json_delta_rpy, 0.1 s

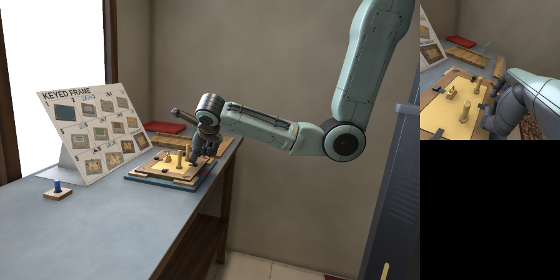R 463 275 41, 27 14 -95, 66 -75 7, 13, tips 22 33 129, 23 79 130, 8 52 90, -13 48 80. Base. Camera -338 679 374, 84 -47 -28, -47 -88 7

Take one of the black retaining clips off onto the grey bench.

{}
